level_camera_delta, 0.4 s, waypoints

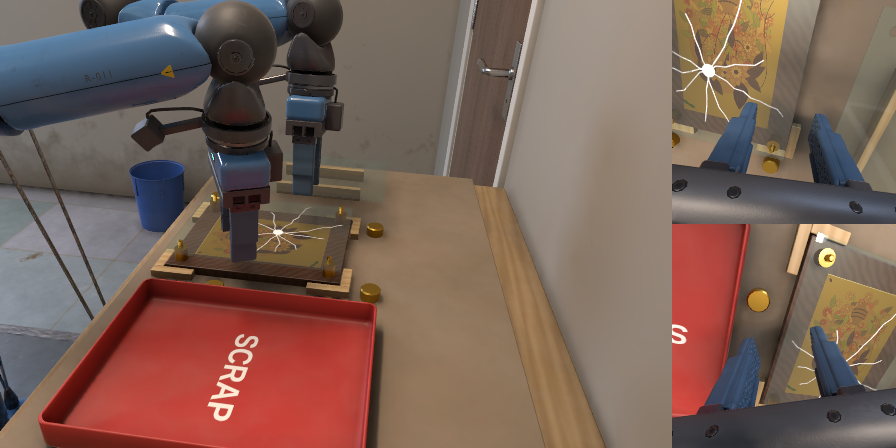R -97 314 544, -4 99 14, -34 -14 93, 49. L -26 314 708, -1 99 -15, 12 15 98, 50. Base. Camera 401, 3 47 88, 100 -5 0

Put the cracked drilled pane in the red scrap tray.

R514523522507553501500 L459524496494500501500 B500500500
